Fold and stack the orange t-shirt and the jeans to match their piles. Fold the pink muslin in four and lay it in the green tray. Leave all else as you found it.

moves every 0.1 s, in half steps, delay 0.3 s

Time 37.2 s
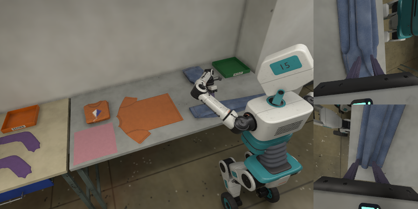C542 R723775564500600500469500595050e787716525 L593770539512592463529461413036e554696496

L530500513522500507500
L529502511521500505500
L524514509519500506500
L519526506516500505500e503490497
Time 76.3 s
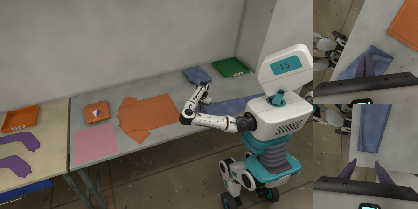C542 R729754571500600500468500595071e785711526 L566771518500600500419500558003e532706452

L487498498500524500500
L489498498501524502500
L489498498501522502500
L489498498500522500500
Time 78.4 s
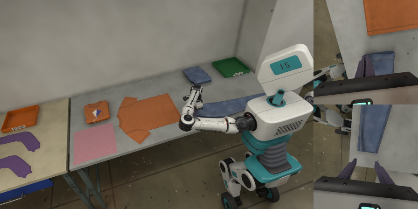C542 R729754571500600500468500595071e785711526 L555775516500600500469500595003e531711445

hold
hold
hold
hold
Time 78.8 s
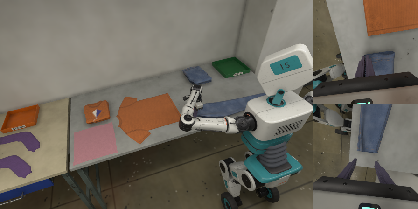C542 R729754571500600500468500595071e785711526 L555775516500600500469500595003e531711445

hold
L500500500500500500519
hold
hold
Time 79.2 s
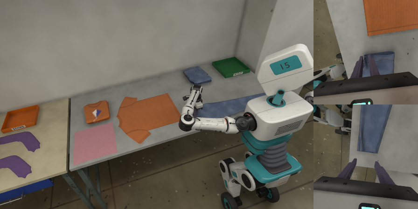C542 R729754571500600500468500595071e785711526 L555775516500600500469500595019e531711445

hold
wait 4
R493504498499492498500 L499484498500496500500
R486510496499482498500 L498466494500490500500
R483514493500472500500 L497458492500484500500
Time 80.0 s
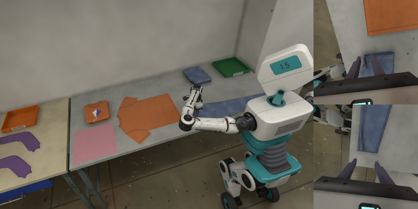C542 R729754571500600500468500595071e785711526 L555775516500600500469500595038e531711445

R483514493500468500500 L498460494500478500503
R485512494500466500500 L499472496500472500500
R489510498500466500497 L498482501500468500505
R490510497500466500500 L498488501500464500500
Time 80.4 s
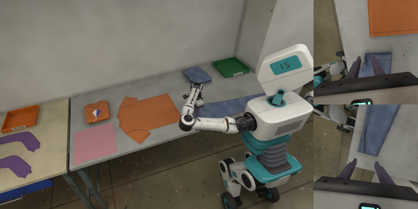C542 R726756570501600500451500587071e784711528 L554767514500600500458500591038e531710444

R490510497500466500500 L498488501500464500500
R492510496500466500500 L499490503500464500500e503486503
R493510498500466500500 L497490503500464500504
R493510498500466500500 L497490503500464500500
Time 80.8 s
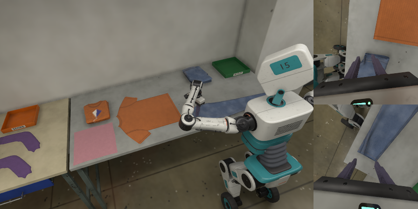C542 R724759569501600500430500572071e783712529 L554763514500600500436499577043e531709444

R493508498500466500500 L497492503499464498500
R495506498500466500500 L498494505500464500500
R495506498500466500497e500498500 L498494507500464500504
R495508498500468500500 L497494510500464500500
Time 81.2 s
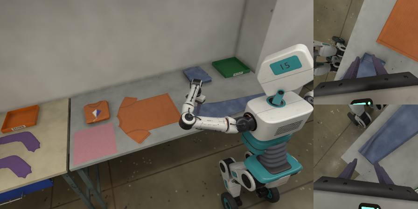C542 R722761569501600500414500551068e783713529 L553761515500600500417500556047e531707445

R495506498500468500500 L495494510500464500500
R497506497500466500500 L495494510500464500500
R497506497500466500500 L496496512500466500504
R497506497498466501500 L496498512500466500500
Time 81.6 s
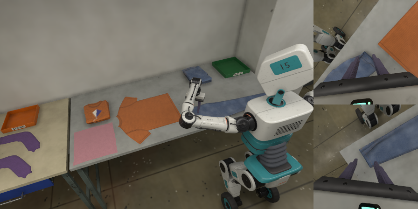C542 R721762568501600500404500528065e783713529 L553760517500600500405500531051e531706446

R497504497500466500497 L494498515500464500500
R499502498500466500500 L493496517500464500500
R499502498500466500500 L494498519500464500504
R499504498500468500500e501496497 L495498521500464500500e505486515
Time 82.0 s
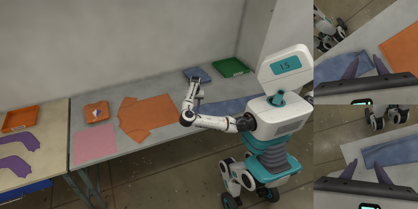C542 R720763568500600500400500502065e783713530 L552759520500600500400500504055e532705449

R499502498500468500500 L493498522501466502500e505484515
R501500497500474500500 L493498517501472502500
R499500498500482500500 L496502512500482500500
R500500500 L498502507500490500500
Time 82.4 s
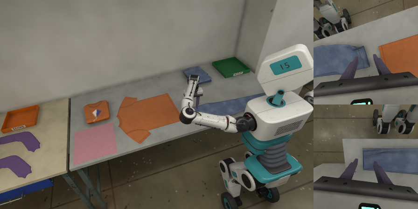C542 R720764567500600500403500476062e783713529 L550759524500600500403500477059e533703452

hold
hold
hold
R496514506499500503495 L511526509501502497500
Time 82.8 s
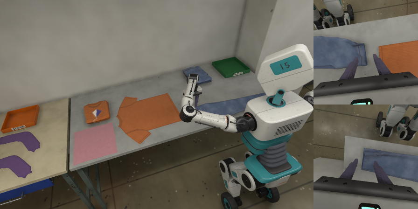C542 R720764567500600500405500468062e783713529 L550759526500600499405500468059e533702454

R491528510498500505492 L523552517502502493497
R489538510498500507500 L522562516502500493500
R492544507498500507500 L515562512504500494500
R497554503 L508564506503500497500
R500558500 L503560501e498512501
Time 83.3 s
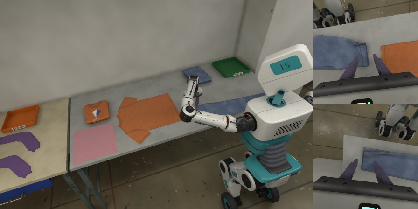C542 R719768568498600499405498468062e783714529 L553766528503600500405502469059e533704456

R500538500 L500538500
R500512500
hold
R500500500
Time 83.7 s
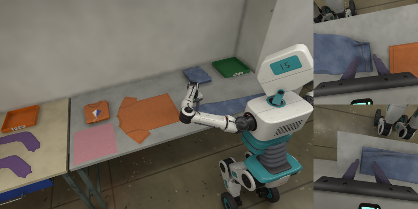C542 R718779569496600498405495468054e784717529 L554779529504600501405504469056e532707456

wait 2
R500502500 L500502500
R500504500 L500504500
R500506500 L500506500
R500506500 L500508500
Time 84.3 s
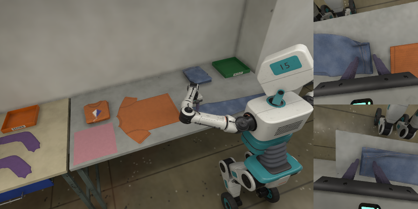C542 R718780569495600499405495468054e784718529 L554780529504600502405505469056e532708456

R500506500 L500510500
hold
hold
R500506500
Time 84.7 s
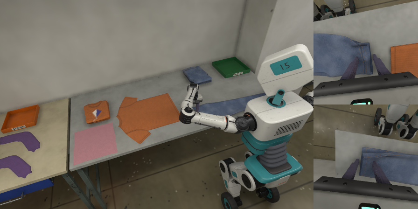C542 R718781569495600499405495468054e784718529 L554780529505600502405505469056e532708456

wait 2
R500506500500500500494 L500508500498500501494
R496506499 L503506501499500498500
R493506498498500501487 L507506502499500498487
R490504497 L509506501499500498500
R495506498498500501493 L509506501499500498482
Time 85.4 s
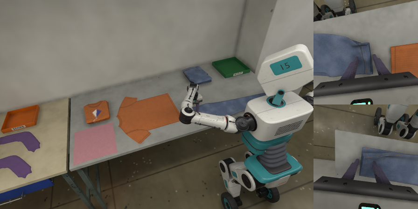C542 R718781569494600499405494469054e785718528 L554780529505600502405506469056e532708456

R493506498499500503500 L507506502
R495506498499500503492 L505506502499498498492
R492506496 L507506502501500497500
R493506498500500500493 L505508502501500497492
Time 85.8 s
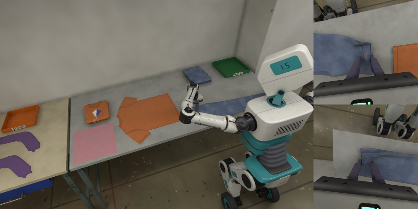C542 R717781568493600498405492469034e784718529 L556780530508600502405508469036e532708456

R492506496499500503500 L507506502
R492506496499500503492 L507506502499500498492
R490504497499500503500 L508506504
R492506496499500503494 L507506502499500498491
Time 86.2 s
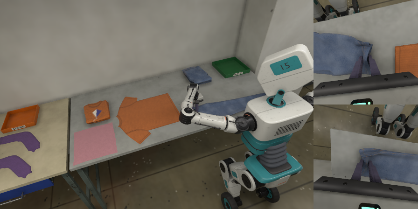C542 R715781568491600498406491468021e784718529 L558780531510599503405510469022e532708456

R493506498 L507508502
R495506498498500501494 L504508501500500500493
R497506499498500501494 L503508501500500500493
L502508499499500498493
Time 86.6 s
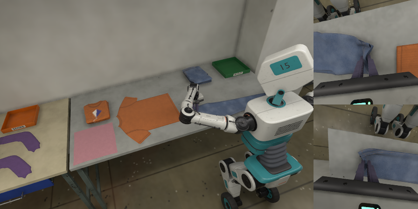C542 R714780567489599497406489469011e784718529 L559780531511599504406512469015e532708456

hold
L500508500
hold
hold
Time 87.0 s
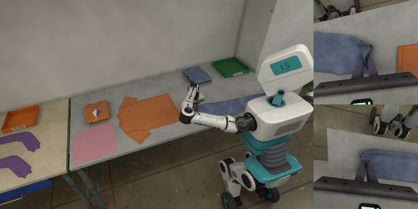C542 R714780567488599497406488469009e784718529 L559780531512599504406512469015e532709456

hold
R497508499
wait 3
R497490499
R495472498499500498500
R490452497501500497500
R485440494501500496500
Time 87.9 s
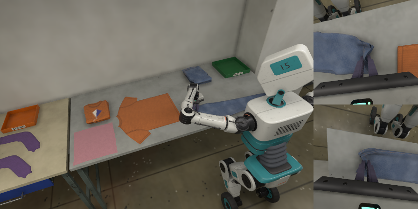C542 R713780567489599497406488469009e784718529 L559780531512599504406513469014e532709456

R478436493501500496500
R470440491500498494500
R463446490502500493500
R457450487502500493500e460464533
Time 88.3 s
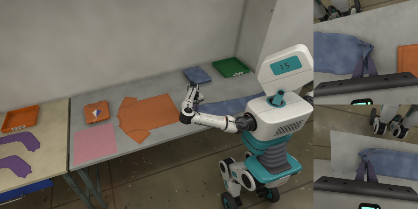C542 R712771566490600498405490469009e782716531 L559780531512599504406513469014e532709456

R452454485502500493500e456460532
R448460484502500493500
R445466483502500493500
R443472482502500493500
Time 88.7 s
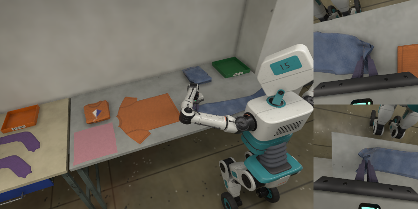C542 R703757563496600499405496468009e772707539 L559780531512599504406512469014e532708456

R440478480503500490500
R438482481503500490500
R437486482504500492500e429466522
R436492480502500493500e427466517
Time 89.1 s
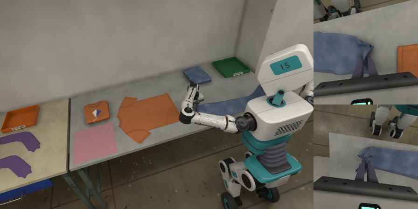C542 R692751560501600501405501469009e763702545 L559780531512599504406512469014e532708456

R436500480503500490500e425458509
R438506479503498490500e421458504
R438510481503498490500e421472504
R438516481503500490500
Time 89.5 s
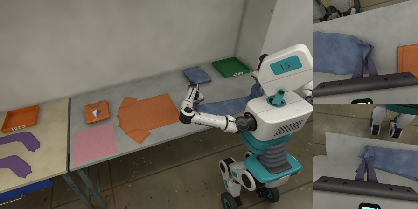C542 R679748556508600503405509469008e747694550 L559780531512599504406512469014e532708456

R440524480505500490500
R443528482505500490500
R448534484504500488500
R453542487504500488500
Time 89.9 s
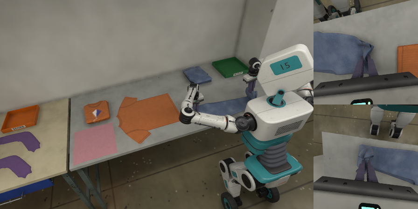C542 R663751550518598506407519469008e724688552 L559780531512599504406512469014e532708456

R457550487504500488500
R463554490504500486500
R472558493506500485500
R481558494506500487500e441520489
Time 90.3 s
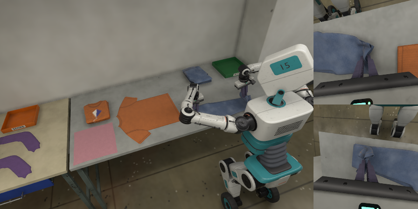C542 R653759547527596509409529470008e706690551 L559780531512599504406512469014e532708456

R488550496505500490500
R496536499504498492500
R498518501
hold
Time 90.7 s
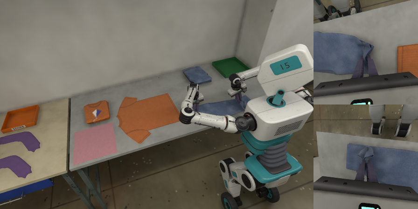C542 R647771545538592513413540471008e693695549 L559780531512599504406512469014e532708456

hold
hold
R500500500497500503504
R498498501497500510516
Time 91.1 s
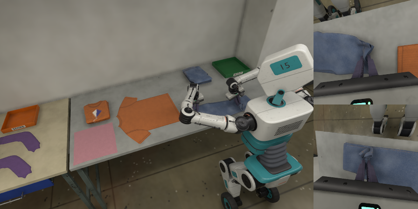C542 R647774545540591514414542471008e692696549 L559780531512599504406513469014e532708456

R496498499495502516500
R493496498492500520531
R493498498493500522500
R493498498493500522517
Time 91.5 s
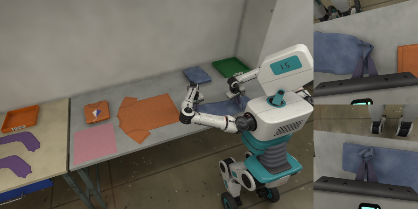C542 R646774545533593512411535471024e696696550 L559780531512599504406513469014e532708456

R491498499493500522500
R491500499493500522516
R490500497493500522500
R490500497492500520507
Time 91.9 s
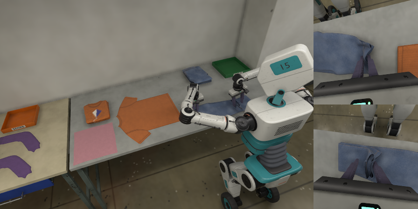C542 R645773544518598507407519469056e706697554 L559780531512599504406513469014e532708456

R493500498493500517500
R496500499496500512500
R497500499
hold
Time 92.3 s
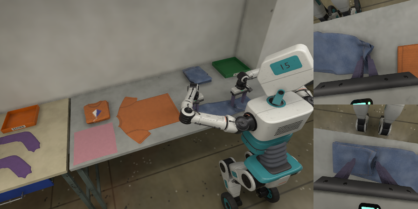C542 R643773544503600501405503468080e715699556 L559780531512599504406513469014e532708456

hold
hold
hold
hold
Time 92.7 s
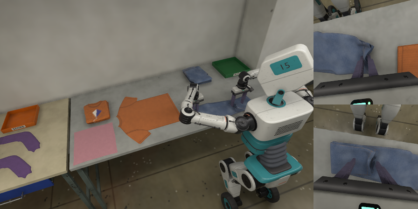C542 R643773543500600501405501468080e716700556 L559780531512599504406513469014e532708456

Le498512501
Le496524501
Le496530499
Le497530503
Le497532503
Le498534505
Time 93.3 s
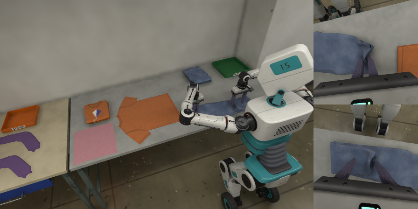C542 R643773543500600501405501468080e716700556 L559780531512599504406513469014e531711456

Le499530503
R500500500 L500504500e499526503
R501482502 L503486501499500503500e500514506
R503462503 L507462502
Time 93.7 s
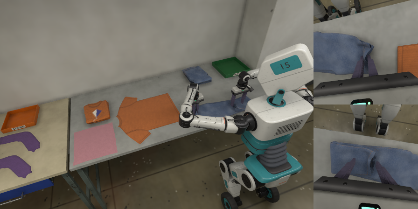C542 R643773543500600501405501468080e716700556 L559780531512599504406513469014e531719456

R514446504 L512436504
R523436507 L517418507499500503500
R538436512500508500500e541470490 L524418509
R554444515500514500500e555472487 L531424510499500503500
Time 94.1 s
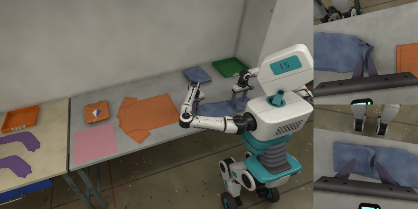C542 R644766544500600501405501468080e718696555 L561772531511599504406511469014e531719459

R572452520500516500500e572482488 L539432514499500504500
R586458523497518499500e584490486 L546436516498500505500
R591468524497522499500 L553440518498500505500
R593478523499522498500 L555444519499500504500
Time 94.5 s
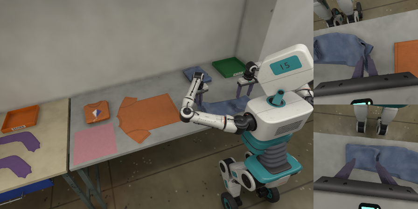C542 R655753547500600501403500476080e730691553 L567756534508600503405509469014e533713467

R592484521501524497500 L560448520499500504500
R592488521500528500500 L567450521499500504500
R592492521500528500500e579516466 L572458524499500504500
R591496519499528498500e574514462 L572464524498500505500
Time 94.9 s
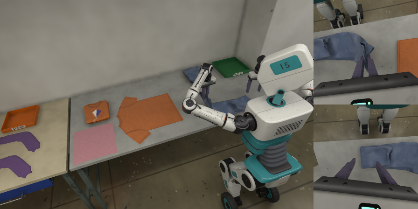C542 R675748552500600500400500493080e750692548 L580743538505600501405505469014e539705478

R587498519499530498500 L572472524498500505500
R585500519499532498500 L570478525499500504500
R582500518499532498500 L569482523499500504500
R580500517499532498500 L569484523499500504500
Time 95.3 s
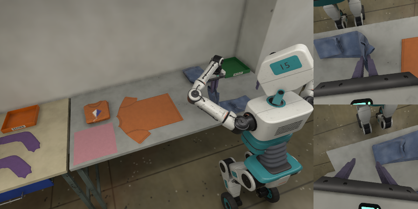C542 R693746556500600500401500512080e763695542 L593735542501600500405501469014e547699488

R575500516499532498500 L572490524499500504500
R571500516501532497500 L572496524499500504500
R568500515502532499500 L567500523499500504500
R565500511500532500500 L567504523499500504500
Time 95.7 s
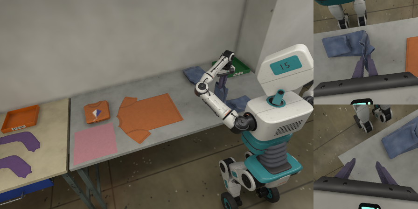C542 R711746560500600500407500536080e776701534 L609732547497600499405496469014e559694499

R560500509499532498500 L567510523500500506500
R554500509499532498500 L567516523498500507500
R550500510500532500500 L567520521498500505500e570496525
R544500512500532500500 L569524523499500504500e571498522
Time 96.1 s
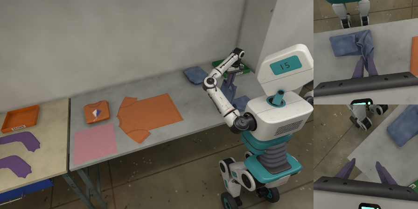C542 R727746563500600500420500560080e785708526 L626733553492600497405491469014e577691510

R537500510501532497500 L572532524500500506500e578506524
R534500512501532497500 L572544524499500509500e586516523
R529502511500530500500 L567554523499500509500e585524519
R526500508500530500500 L564560520499502509500e581530514
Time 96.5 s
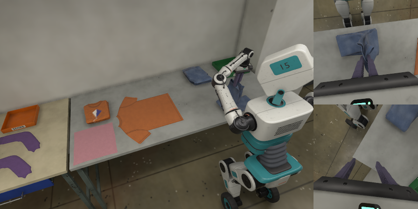C542 R737746566500600500437500578080e788711521 L641738558487599495406486469014e594691515

R519498506500528500500 L548552515498502507500e565526509
R515500506500524500500 L522528507
R510500503500514500500e504496492
hold
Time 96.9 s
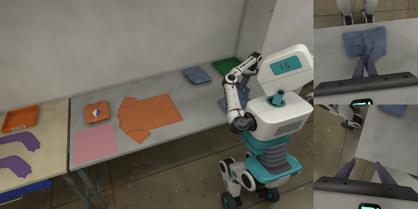C542 R742746568500600500457500590080e789712520 L654750562480598492407478470014e612697519

hold
R500502500
hold
hold
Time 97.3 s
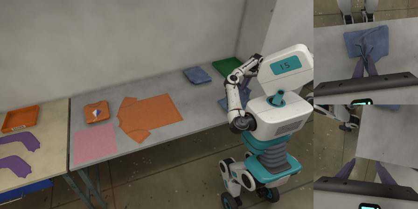C542 R744746568500600500463500593080e790712519 L655751563480598493407479470014e612698519

L507514502502500495500e492498501
L515528506505500490500e484498501
L517542507506500485500e475510507
L519554506505500484500e467522507
L519560506506500485500
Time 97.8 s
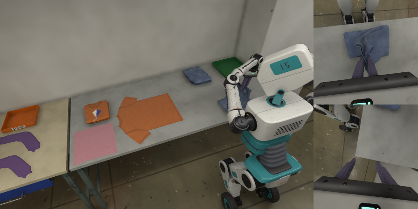C542 R744746568500600500462500593080e790712519 L656753563482598494407481469014e610697519

L515558506504500488500
L510546503503500490500
L505530502502500493500
L504514501
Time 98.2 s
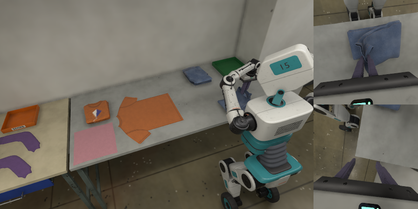C542 R744746568500600500462500593080e790712519 L660765564492600498405492469014e604703520

L502506499
hold
hold
L505498502502500495513
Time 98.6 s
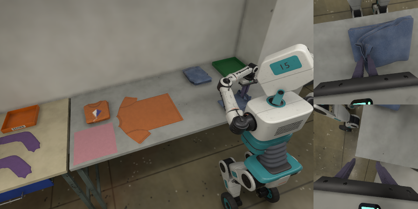C542 R744746568500600500462500593080e790712519 L661771565496600499405496469014e602706521

L510496503503500490540
L512494504504500488540
L514494504504500488540
L515492506504500488540
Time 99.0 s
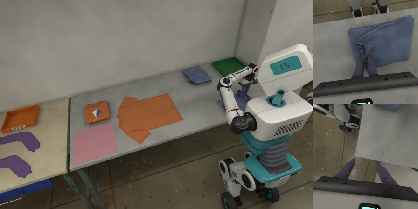C542 R744746568500600500462500593080e790712519 L661771565499600500405499469014e601706521

L513492506502500489540
L507496502502500493537
L503498501
hold
